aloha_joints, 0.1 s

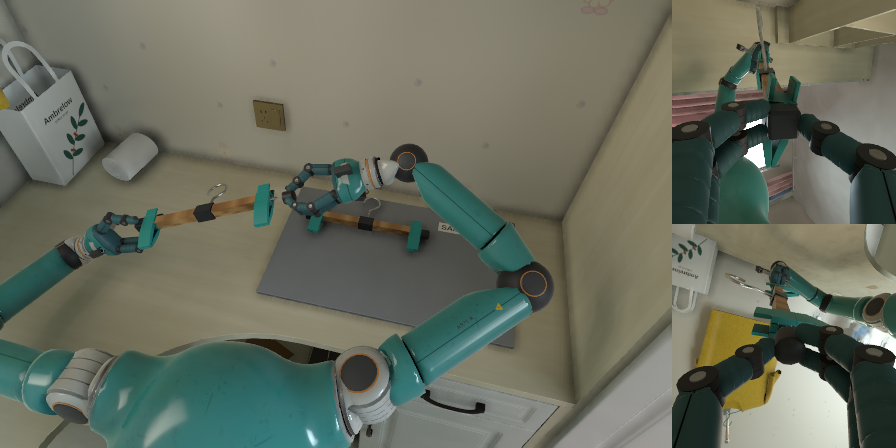R joints 126 93 -60 110 162 -56 -159, 442 -80 329, -6 94 -34, -94 -17 -31, 14, tips 0 -13 145, 12 17 146, -12 18 146. L joints 27 87 -3 103 25 76 -109, 439 271 213, 1 -88 48, 2 48 88, 20, tips 0 19 145, 12 -19 146, -12 -19 146. Torso joints 270. Base. Camera -222 -209 987, 67 5 -74, 6 -100 -1
[0.473, 1.521, -0.060, 1.802, 0.434, 1.325, -1.895, 0.16, 0.000, 0.019, 0.145, 0.012, -0.019, 0.146, -0.012, -0.019, 0.146, 2.192, 1.616, -1.053, 1.927, 2.824, -0.972, -2.770, 0.11, 0.000, -0.013, 0.145, 0.012, 0.017, 0.146, -0.012, 0.018, 0.146, 0.270, 0.000, 0.000, 0.000]

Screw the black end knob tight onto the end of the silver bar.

[0.476, 1.513, -0.063, 1.804, 0.437, 1.325, -1.898, 0.04, 0.000, -0.008, 0.131, 0.012, 0.000, 0.140, -0.012, -0.002, 0.141, 2.160, 1.599, -1.018, 1.938, 2.804, -0.948, -2.761, 0.00, 0.000, 0.003, 0.138, 0.012, 0.003, 0.140, -0.012, 0.003, 0.140, 0.271, 0.000, 0.000, 0.000]
